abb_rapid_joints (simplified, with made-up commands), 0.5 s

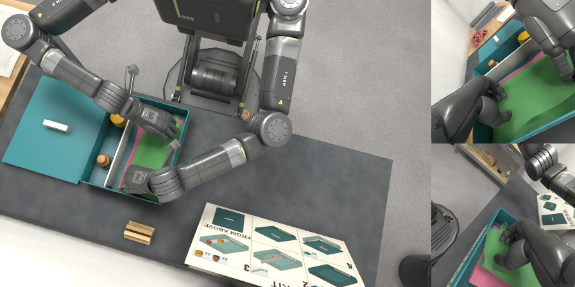R joints 84 44 -83 118 91 -57 -20, 394 -52 23, 0 0 -100, 1 100 0, 30, tips 15 24 125, 21 68 126, 4 69 125, -13 70 122, -27 73 109. L joints 80 10 -64 64 88 -73 -44, 567 -53 23, 0 0 -100, 1 100 0, 29, tips 15 -25 124, 21 -69 125, 4 -69 125, -13 -70 122, -28 -72 109. Torso joints 184. Base. Camera 649 187 982, -25 -6 -97, -26 96 0
T_ROB_R: MoveAbsJ [84.3,44.5,-83.0,117.9,90.8,-56.6,-20.2], v10, fine, tool0;
T_ROB_R: g_MoveTo 29.8;
T_ROB_R: Set_thumb [15.3,24.1,124.7];
T_ROB_R: Set_index [21.0,68.4,125.7];
T_ROB_R: Set_middle [4.0,69.4,125.2];
T_ROB_R: Set_ring [-12.7,70.0,121.5];
T_ROB_R: Set_little [-27.1,72.5,109.0];
T_ROB_L: MoveAbsJ [79.7,9.8,-64.4,64.4,88.0,-73.0,-44.4], v10, fine, tool0;
T_ROB_L: g_MoveTo 29.3;
T_ROB_L: Set_thumb [15.1,-24.6,124.2];
T_ROB_L: Set_index [21.1,-68.9,125.1];
T_ROB_L: Set_middle [4.3,-69.1,125.0];
T_ROB_L: Set_ring [-12.9,-69.8,121.7];
T_ROB_L: Set_little [-27.9,-71.6,109.4];
Set_torso [183.8];
Set_base [0.0,0.0,0.0];

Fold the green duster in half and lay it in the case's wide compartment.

T_ROB_R: MoveAbsJ [85.9,49.4,-79.9,119.7,96.1,-59.5,-23.4], v80, fine, tool0;
T_ROB_R: g_MoveTo 30.4;
T_ROB_R: Set_index [21.0,69.3,126.0];
T_ROB_R: Set_middle [4.0,68.9,125.3];
T_ROB_R: Set_ring [-12.7,69.9,121.6];
T_ROB_R: Set_little [-27.1,72.3,109.0];
T_ROB_L: MoveAbsJ [82.7,5.8,-63.8,61.8,87.7,-74.4,-42.1], v80, fine, tool0;
T_ROB_L: g_MoveTo 29.6;
T_ROB_L: Set_thumb [15.2,-24.4,124.2];
T_ROB_L: Set_ring [-12.9,-69.8,121.6];
T_ROB_L: Set_little [-27.9,-71.8,109.4];
